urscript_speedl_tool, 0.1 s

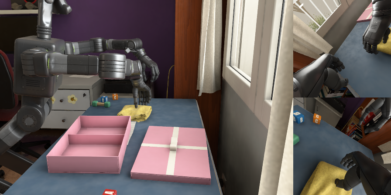R -47 420 1332, -3 99 -12, 36 12 92, 49, tips 15 15 124, 21 79 125, 4 79 126, -13 80 122, -28 82 109. L 9 326 1523, 0 100 0, -85 0 53, 30, tips 15 -24 124, 21 -69 125, 4 -69 125, -13 -70 122, -28 -72 109. Base. Camera 469, 0 28 96, 100 1 0

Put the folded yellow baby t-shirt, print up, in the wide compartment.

speedl(in_tool([-0.004, 0.001, 0.033, 0.00, 0.00, 0.00]), a=5) # right
rq_move(123) # right
set_thumb([0.000, 0.000, 0.000]) # right
set_index([0.000, 0.000, 0.000]) # right
set_middle([0.000, 0.000, 0.000]) # right
set_ring([0.000, 0.000, 0.000]) # right
set_little([0.000, 0.000, 0.000]) # right
speedl(in_tool([0.000, 0.000, 0.000, 0.00, 0.00, 0.00]), a=5) # left
rq_move(174) # left
set_thumb([0.000, 0.000, 0.000]) # left
set_index([0.000, 0.000, 0.000]) # left
set_middle([0.000, 0.000, 0.000]) # left
set_ring([0.000, 0.000, 0.000]) # left
set_little([0.000, 0.000, 0.000]) # left
set_base([0.000, 0.000, 0.00])
